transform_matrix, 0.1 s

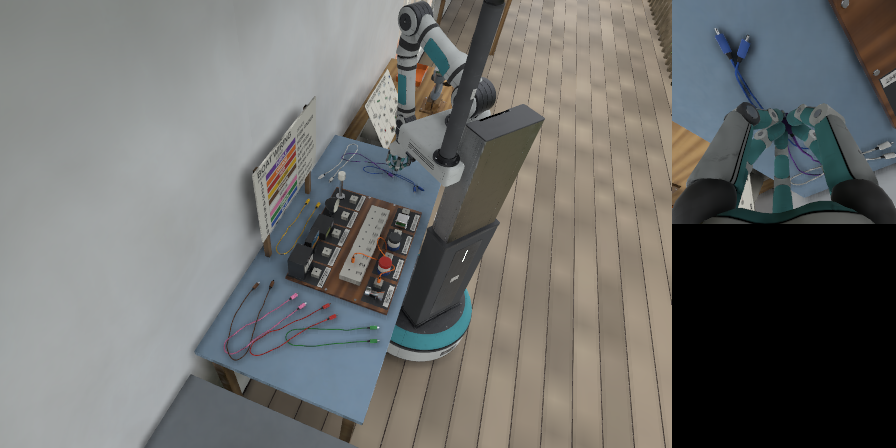R 332 36 914, 0 0 -100, 84 55 0, 15, tips 0 -16 146, 16 -2 144, 12 13 145, -11 8 145, -5 -3 142. Base. Camera -788 1059 2196, 55 -35 -76, -49 -87 4
matrix: -0.549 0.836 -0.001 0.332 0.836 0.549 -0.003 0.036 -0.002 -0.003 -1.000 0.914; gripper: 0.015; thumb: 0.000 -0.016 0.146; index: 0.016 -0.002 0.144; middle: 0.012 0.013 0.145; ring: -0.011 0.008 0.145; little: -0.005 -0.003 0.142
base: 0.000 0.000 0.000

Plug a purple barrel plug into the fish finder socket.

matrix: -0.549 0.836 -0.002 0.332 0.836 0.549 -0.003 0.036 -0.001 -0.004 -1.000 0.913; gripper: 0.000; thumb: 0.000 -0.008 0.142; index: 0.008 -0.009 0.141; middle: 0.002 0.009 0.140; ring: -0.002 0.002 0.140; little: -0.002 -0.001 0.140
